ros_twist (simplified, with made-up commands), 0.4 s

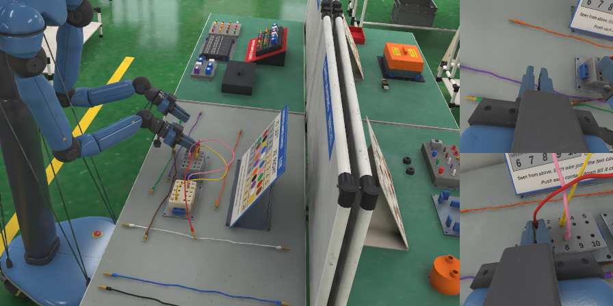R 551 74 76, 89 0 -46, 0 -100 0, 9. L 480 249 99, 82 0 -58, 0 -100 0, 12. Base. Camera 805 -1577 1189, -6 83 -56, 99 11 6

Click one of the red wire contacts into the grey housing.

right_twist: {linear: {x: -0.001, y: -0.002, z: -0.034}, angular: {x: 0.01, y: 0.05, z: 0.00}}
right_gripper: {position: 0.000}
left_twist: {linear: {x: 0.000, y: 0.000, z: 0.000}, angular: {x: 0.00, y: 0.00, z: 0.00}}
left_gripper: {position: 0.012}
cmd_vel: {linear: {x: 0.000, y: 0.000}, angular: {z: 0.000}}
